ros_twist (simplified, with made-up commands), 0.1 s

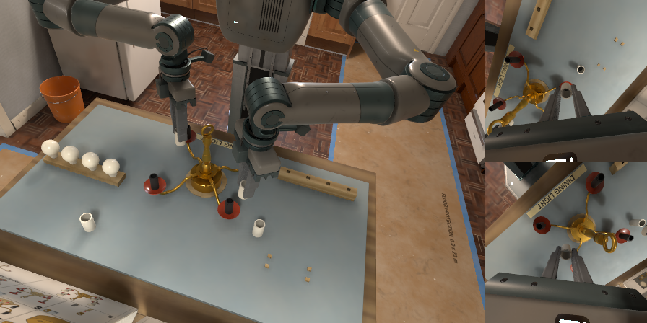R 532 -78 160, 6 5 -100, 71 69 8, 26. L 638 136 158, -6 -6 -100, 78 62 -8, 27. Base. Camera 1111 212 757, -67 -13 -73, -30 95 10

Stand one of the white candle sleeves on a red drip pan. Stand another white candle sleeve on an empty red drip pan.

right_twist: {linear: {x: -0.206, y: -0.016, z: -0.007}, angular: {x: 0.04, y: -0.04, z: 0.01}}
right_gripper: {position: 0.021}
left_twist: {linear: {x: -0.004, y: -0.027, z: -0.014}, angular: {x: 0.01, y: 0.02, z: 0.16}}
left_gripper: {position: 0.021}
cmd_vel: {linear: {x: 0.000, y: 0.000}, angular: {z: 0.00}}
